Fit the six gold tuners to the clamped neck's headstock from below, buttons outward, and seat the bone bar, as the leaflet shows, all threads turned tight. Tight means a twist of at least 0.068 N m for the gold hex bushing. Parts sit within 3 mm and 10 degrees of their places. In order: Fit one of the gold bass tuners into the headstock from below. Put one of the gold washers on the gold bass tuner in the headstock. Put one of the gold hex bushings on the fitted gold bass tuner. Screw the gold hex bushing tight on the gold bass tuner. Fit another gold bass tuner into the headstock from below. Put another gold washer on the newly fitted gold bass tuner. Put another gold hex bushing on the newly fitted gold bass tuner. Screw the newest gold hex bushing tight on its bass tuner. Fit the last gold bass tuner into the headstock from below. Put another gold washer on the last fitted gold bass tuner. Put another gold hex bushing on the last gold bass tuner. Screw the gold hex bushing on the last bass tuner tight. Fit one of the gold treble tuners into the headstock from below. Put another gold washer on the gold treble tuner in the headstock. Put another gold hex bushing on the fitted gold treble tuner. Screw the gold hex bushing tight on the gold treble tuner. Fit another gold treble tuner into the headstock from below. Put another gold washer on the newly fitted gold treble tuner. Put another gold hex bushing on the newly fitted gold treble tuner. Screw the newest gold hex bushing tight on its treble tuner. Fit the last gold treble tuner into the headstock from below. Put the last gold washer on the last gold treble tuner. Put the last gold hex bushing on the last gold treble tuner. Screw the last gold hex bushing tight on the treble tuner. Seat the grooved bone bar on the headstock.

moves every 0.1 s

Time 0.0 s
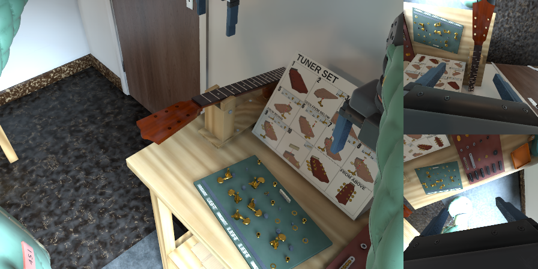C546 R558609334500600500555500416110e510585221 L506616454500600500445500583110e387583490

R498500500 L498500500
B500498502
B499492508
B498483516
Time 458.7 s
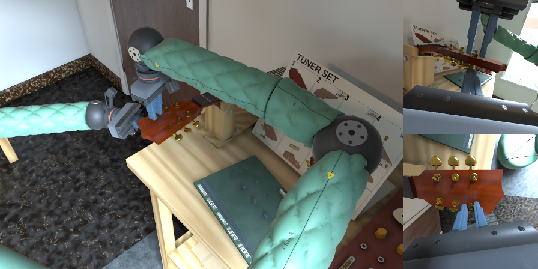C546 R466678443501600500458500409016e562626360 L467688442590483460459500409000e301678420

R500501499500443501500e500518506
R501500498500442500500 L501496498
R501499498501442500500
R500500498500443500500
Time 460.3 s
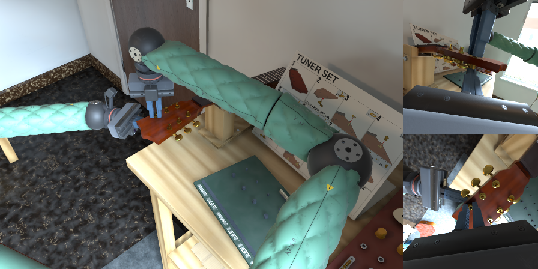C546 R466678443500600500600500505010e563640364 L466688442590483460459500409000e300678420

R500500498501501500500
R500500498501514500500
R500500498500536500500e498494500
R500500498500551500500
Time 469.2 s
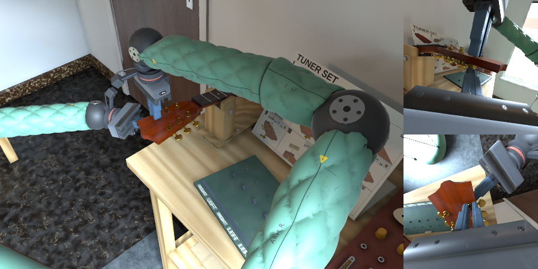C546 R466678443500600500452500588009e557607356 L467688442590483460459500409000e300678420

R500499498500556500500e486480497 L501496498
R500499498500555500500
R501499498500556500500
R501499498500551500500
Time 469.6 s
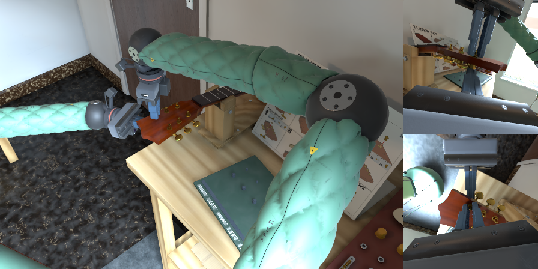C546 R466678443500600500528500596009e552598353 L466688442590483460459500409000e300678420

R501499498500531500500
L501497498
R501499498500502500500
hold
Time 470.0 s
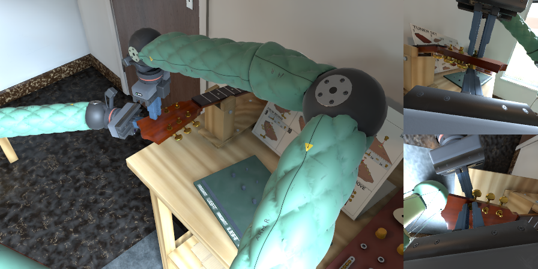C546 R466678443500600501546500589009e550594351 L467688442590483460459500409000e300678420

hold
R500499498500475500510
R500499498500451500507
R501499498500440500500 L501497499
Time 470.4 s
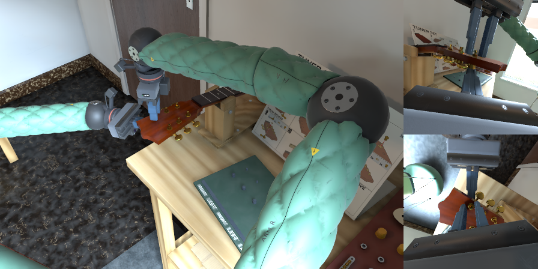C546 R466678442499600500504500600016e553599353 L467688442590483460459500409000e301678420

R501500499500440500500
R500501499500439500500e507527511
R500501498500440500500
R500500498501439500500
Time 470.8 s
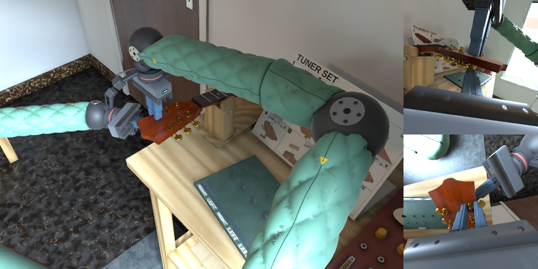C546 R466678442500600499427500568016e557609356 L466688442590483460459500409000e300678420

R501500498501441500500
R501500498500441500500
R500500498500443500500e502521509 L501496498
R500500499500443500500
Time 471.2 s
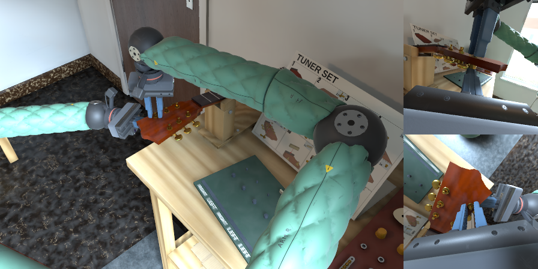C546 R466678442500600500400500491016e560618358 L467688442590483460459500409000e300678420

R501500499501442500500
R501501498500443500500
R501500498500442500500e501520507 L501497498
R500500498500443500500
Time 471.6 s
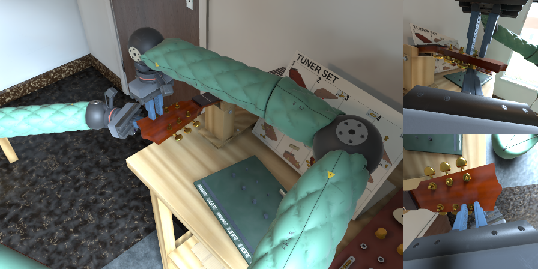C546 R466678443500600500439500420016e562625360 L467688442590483460459500409000e300678420

R500500498500441501500
R500500498500441501500e500518506
R501500499500443500500
R500500499501443500500
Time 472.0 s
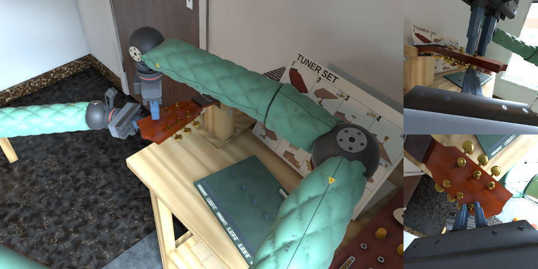C546 R466678443500600500519500402016e563631362 L467688442590483460459500409000e301678420

R500501498500443500500
R501500498500443500500e498513505
R500500498500443500500
R500500498500441500500
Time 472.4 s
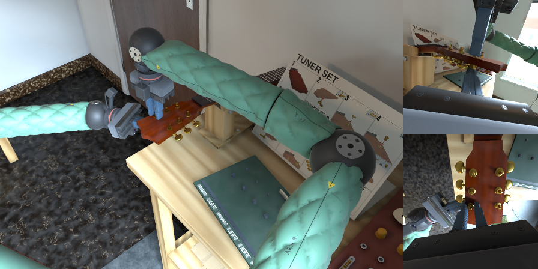C546 R466678442500600500585500448016e563637363 L467688442590483460459500409000e301678420

R500500499500443500500
R500500499500448500500
R500500498500467500500
R500500498500487500500
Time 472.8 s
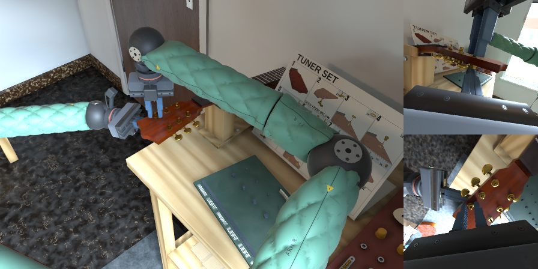C546 R466678442500600500600500504016e563641364 L467688442590483460459500409000e301678420

L500496498
hold
R501500499501501500484 L501496499
hold
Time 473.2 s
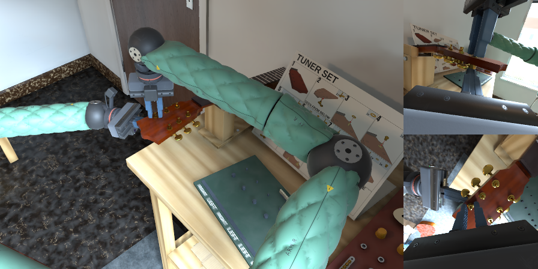C546 R466678443500600500600500504016e563641364 L467688442590483460459500409000e300678420

R501500498500500500500
L501497498
R500500498500505500500
R500500498500525500500e497495501
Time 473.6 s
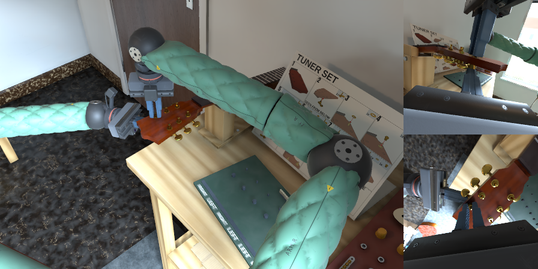C546 R466678443500600500600500502009e563641364 L467688442590483460459500409000e301678420

R500500498500544500500 L500497498
R500500498500555500500
R500500498500556500500
R500500498500557500500e498491499
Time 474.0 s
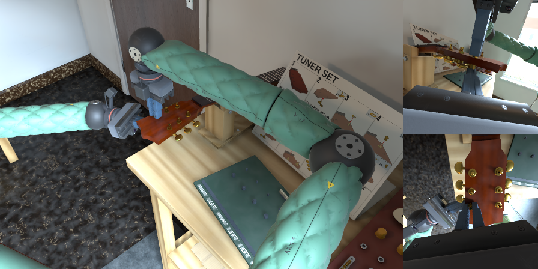C546 R466678443500600500571500430009e563637363 L467688442590483460459500409000e300678420

R500500498500555500500
R500500498500556500500
R500500498500556500500e497487498
R500500498500555500500
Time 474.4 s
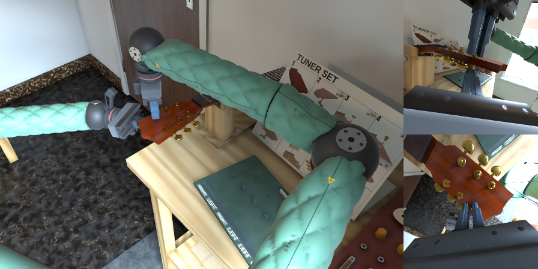C546 R466678443500600500499500400009e563631362 L467688442590483460459500409000e300678420

R500500498500556500500
R500500498500557500500
R500500498500556500500
R500500498500556500500 L501496498
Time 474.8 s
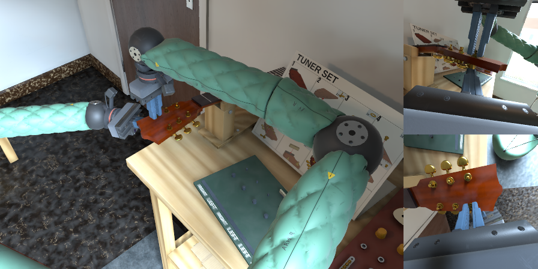C546 R466678443500600500434500425009e562626360 L466688442590483460459500409000e300678420

R500500498500556500500e494484498
R500500498500555500500
R500500498500557500500
R500500498500556499500
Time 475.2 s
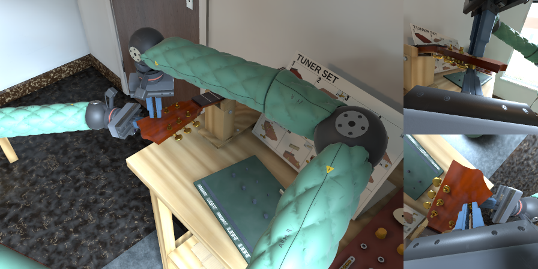C546 R466678443500600500400500495009e561618358 L467688442590483460459500409000e300678420

R500500498500557499500 L501497499
R500500498500556500500
R500500498500556500500e491483498
R500500498500556500500
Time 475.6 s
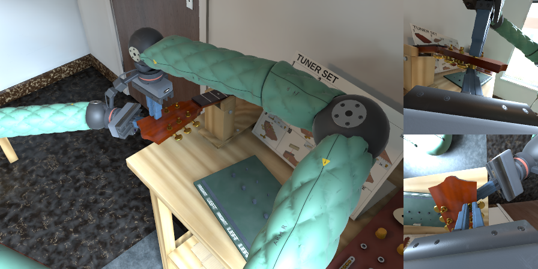C546 R466678443500600500434500575009e558611356 L467688442590483460459500409000e301678420

R500500498500556500500
R500500498500556500500
R500501498500556500500e485480497
R500501498500557500500
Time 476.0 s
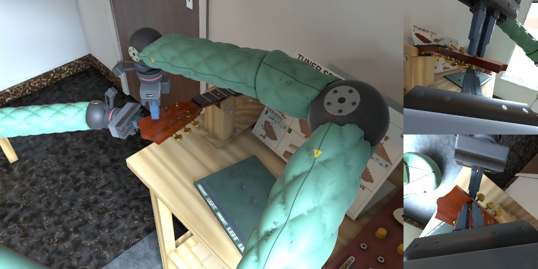C546 R466678443500600500509500600009e554601354 L467688442590483460459500409000e301678420

R500501498500552500500 L500497498
R500501498499532500500
hold
L501496498
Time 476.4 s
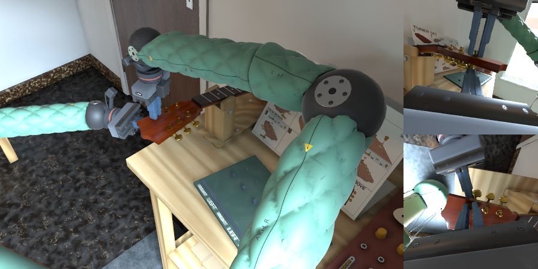C546 R466678443500600500546500589009e550595352 L467688442590483460459500409000e301678420

hold
R500500498500494500510
R500500498500473500507
R500500498500452501500 L501497498
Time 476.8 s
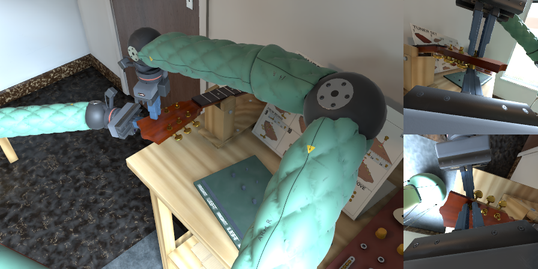C546 R466678443500600500524500597016e551597353 L466688442590483460459500409000e300678420

R500500498500440501500
R501501498500438500500
R501501498501439500500e509527510
R501500499500439501500
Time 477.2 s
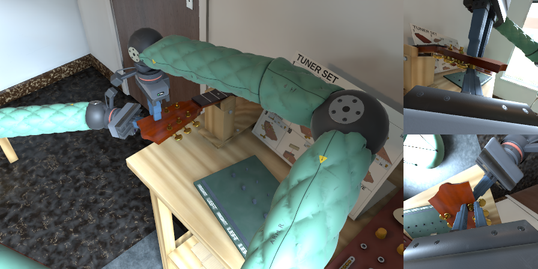C546 R466678442500600500441500581016e557608356 L467688442590483460459500409000e300678420

R501499498500440500500
R500500498500442500500
R500500498501442500500e503521508
R500501499500442501500
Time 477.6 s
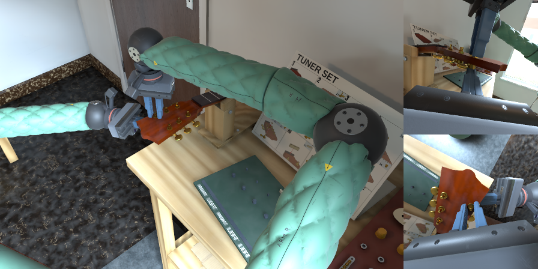C546 R466678442500600500400500509016e560616358 L467688442590483460459500409000e300678420

R501500499500442500500
R501500499500443500500
R501500498500442500500
R500500498500443501500e501518506
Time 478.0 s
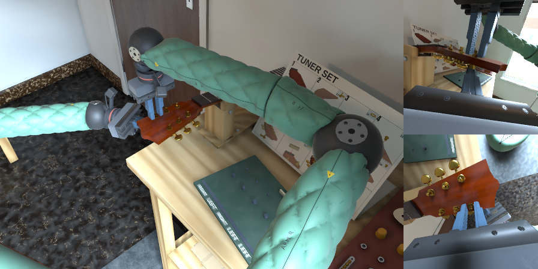C546 R466678443500600500420500440016e562625360 L467688442590483460459500409000e300678420

R500500498500443501500
R500500498501443500500
R500501498501441500500
R501500499500443500500 L501496499
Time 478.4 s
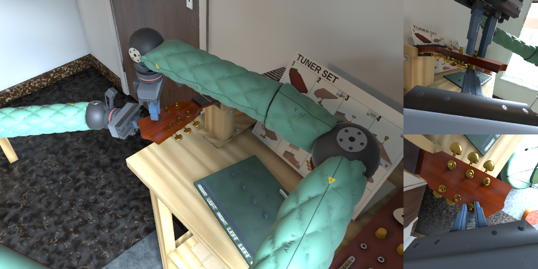C546 R466678442500600500500500400016e563631361 L467688442590483460459500409000e300678420

R500500499500442500500e498515506
R500500498500443500500
R500500498500441500500
R500501498500441500500 L500497498
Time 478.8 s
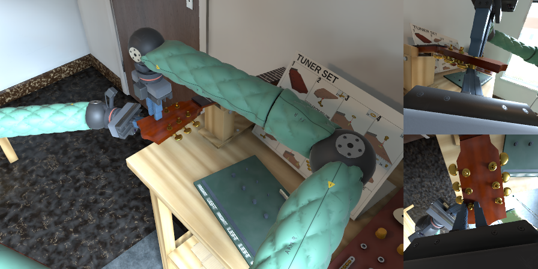C546 R466678443500600500574500432016e563636363 L467688442590483460459500409000e300678420

R501500499500442500500e497512505
R500500498500442500500
R500500498500449500500 L501497498
R500500498500469500500
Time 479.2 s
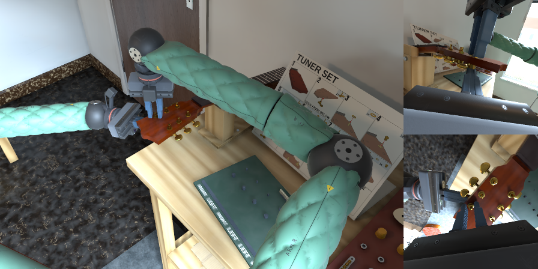C546 R466678442500600500600500496016e563641364 L466688442590483460459500409000e300678420

hold
hold
R501501498500500500484
hold
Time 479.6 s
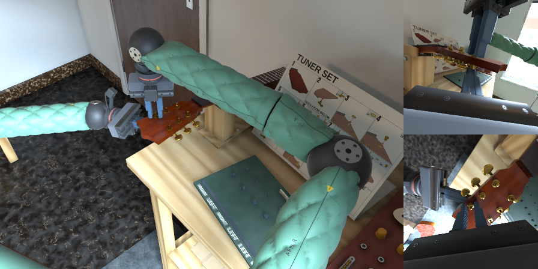C546 R466678442500600500600500505016e563641364 L467688442590483460459500409000e300678420

hold
R500500499
R500500499501501500500
R500500499501517500500
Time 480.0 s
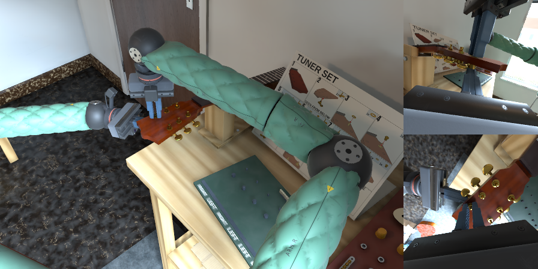C546 R466678442500600500600500503009e563641364 L467688442590483460459500409000e300678420

R500500499500539500500
R500500499500554500500e497490500
R501500499500558500500
R501500499501558500500
